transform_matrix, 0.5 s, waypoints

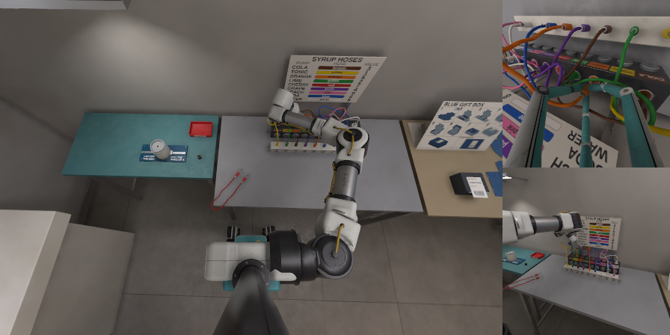R 732 -269 161, 24 -43 -87, 47 83 -29, 11, tips 0 -11 198, 8 6 199, -13 7 199. Base. Head 0 68. Camera 34 -6 1172, 37 0 -93, 0 -100 0
matrix: -0.851 0.470 0.235 0.732 0.341 0.833 -0.435 -0.269 -0.401 -0.290 -0.869 0.161; gripper: 0.011; thumb: 0.000 -0.011 0.198; index: 0.008 0.006 0.199; middle: -0.013 0.007 0.199
base: 0.000 0.000 0.000
head: 0.001 1.186

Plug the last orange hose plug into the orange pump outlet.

matrix: -0.851 0.469 0.237 0.732 0.339 0.835 -0.435 -0.269 -0.401 -0.290 -0.869 0.153; gripper: 0.000; thumb: 0.000 0.004 0.193; index: -0.009 -0.005 0.191; middle: 0.006 -0.004 0.191
base: 0.000 -0.001 0.000
